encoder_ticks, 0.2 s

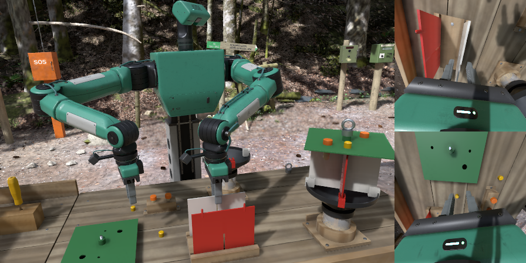R joints 80 59 -95 101 -98 78 -53, 574 -349 932, 0 0 -100, -99 -11 0, 29. L joints 87 -5 -106 54 97 -76 140, 676 -102 936, 0 1 -100, -99 14 0, 31. Torso joints 701. Base. Camera 1353 -361 1368, -91 28 -29, 30 95 -4
2963,2715,969,3196,938,2934,1444,29,3039,1988,845,2658,3147,1182,3646,31,701,0,0,2048

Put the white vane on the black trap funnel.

2963,2715,969,3196,938,2934,1444,29,3021,1986,842,2649,3133,1198,3639,31,701,0,0,2048
